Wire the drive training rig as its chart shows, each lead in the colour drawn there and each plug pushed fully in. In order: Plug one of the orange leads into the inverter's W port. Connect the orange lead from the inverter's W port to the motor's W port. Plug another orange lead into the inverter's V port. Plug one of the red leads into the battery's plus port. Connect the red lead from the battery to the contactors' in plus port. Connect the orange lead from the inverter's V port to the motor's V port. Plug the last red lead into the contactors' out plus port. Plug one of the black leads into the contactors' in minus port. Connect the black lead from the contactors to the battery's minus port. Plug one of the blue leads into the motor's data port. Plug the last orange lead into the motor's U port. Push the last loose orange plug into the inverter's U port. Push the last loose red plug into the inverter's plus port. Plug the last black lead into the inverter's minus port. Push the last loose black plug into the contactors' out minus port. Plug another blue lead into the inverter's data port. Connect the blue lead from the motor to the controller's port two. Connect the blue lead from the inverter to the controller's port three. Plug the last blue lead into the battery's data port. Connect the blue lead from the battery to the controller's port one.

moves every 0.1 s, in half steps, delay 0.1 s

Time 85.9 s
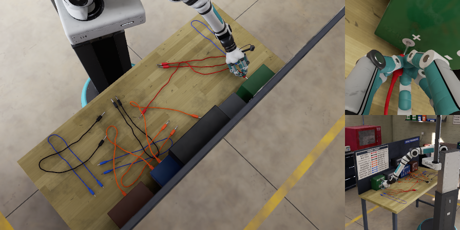C572 R604824415552562442416524451005t500492644i509498644m505507644r496514646l488491646e508705446

R502496498500500498500
R498496498
hold
hold
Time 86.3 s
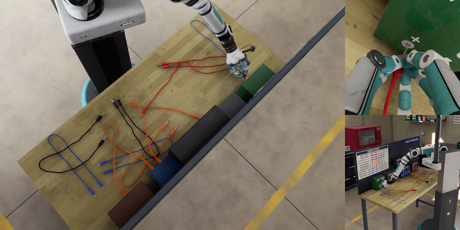C572 R605824414553562442417525451005t500492644i509498644m505507644r496514646l488491646e508705445

R503496495
R508496489
R510498486
R512498486t500512492i482505487m489484487r510478484l521513484
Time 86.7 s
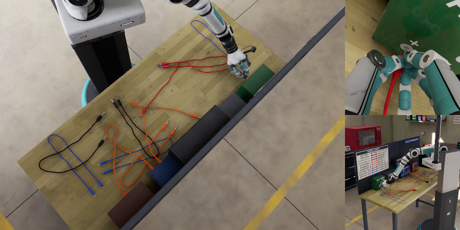C572 R606824413553562442417525451005t500492644i509498644m505507644r496514646l488491646e508706445

R514498484t500514490i480506484m487482484r512476481l524514481
R514496484t500516489i477507482m486480481r514473479l527515478
R517496481t500516488i476507481m485479480r514472477l528516477
R519496479l528515477
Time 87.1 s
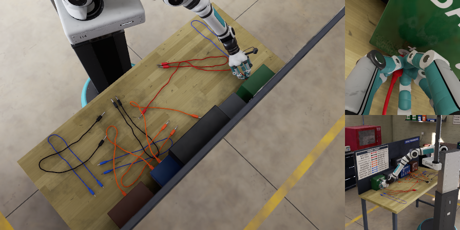C572 R608824411552562442417524451004t500493643i509498643m505508644r496514646l488491646e508708443

hold
R510496488
hold
hold
R505496493t500508495i487503492m492488491r508485490l515508490
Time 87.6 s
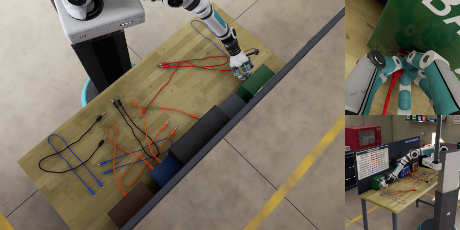C572 R609824410552562442416524451004t500493643i508498643m504508644r495514646l488491646e508710443

R501496496t500501500i499500500m500499500r500499500l501500500
R500496498t500499500i501500500m500501500r499500500l499500500
R496496501m501501500
R491496506t500500499r500499499l500500499
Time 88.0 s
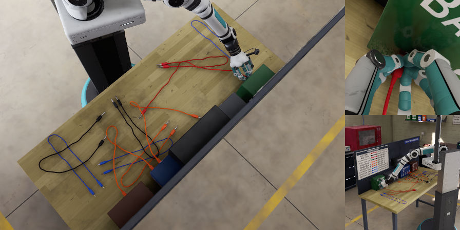C572 R609824410553562442417525451009t500491644i511498645m505509645r494517647l486490647e508709443

R485492510t500499499i500500499m500500499r500499499l500500499
R480486517t500495500i503499499m503503500r498502499l496500499
R479480520t500489501i509496501m506508501r494504499l491501499
R475472524t500486502i513495502m509511502r492506500l488501500
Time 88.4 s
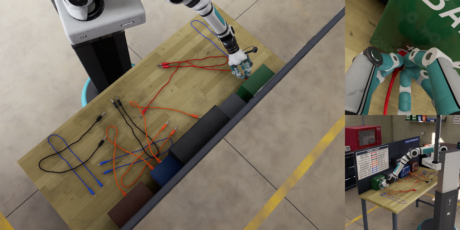C572 R607822413553562442417525450014t500487644i513497644m507511644r493518646l484490646e508705444

R472462527t500485502i514494503m510512502r490508501l488500501
R472456527i510496502r493505501
R475460522t500494501i506498501
R483476511
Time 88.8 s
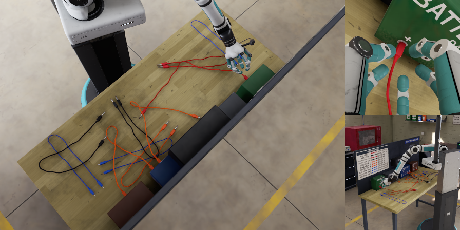C572 R601814418553562442417525450042t500471646i527491647m517523646r483525647l471490646e507694447

hold
R498498500
hold
hold
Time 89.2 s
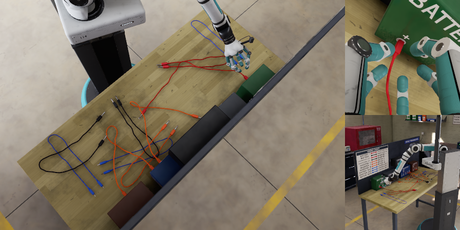C572 R600813419553562442417525450045t500469647i529491647m518525646r482525647l470490646e507691448

hold
R484494503500506500500
R470490505500514502500
R454486501500520502500
R436488490502522502500
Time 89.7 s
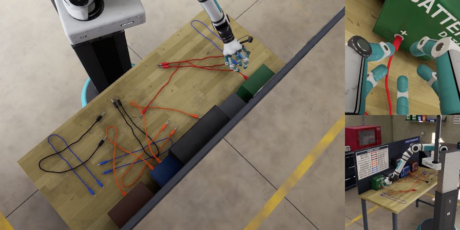C572 R597812420550562439414524455045t500469647i529491647m518525646r482525647l470490647e507689450

R418490479502526500500
R406492468500530502500
R403494463500530502500
R405494460502528502500
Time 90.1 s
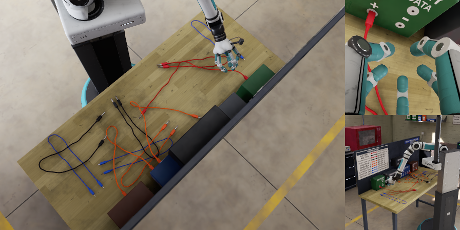C572 R580810415537563432407524472045t500469647i529491647m518525646r482525647l470490647e505682451

R404496458502528502500
R404498454502528502500
R406498454502528502500
R406500454502528502500
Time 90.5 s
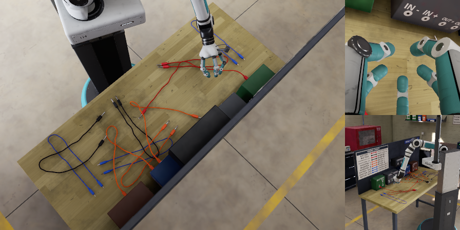C572 R559809406522565427403524492045t500469647i529491647m518525646r482525647l470490647e504675447

R406500454500526500500
R405500452500526500500
R405500452502526502500
R405504452502526502500
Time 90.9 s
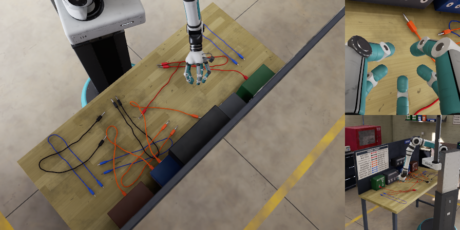C572 R538810396507566425404524512045t500469647i529491647m518525646r482525647l470490647e503671441

R407504452502526500500
R409504450502528500500
R407506450502528500500
R407508450502526500500
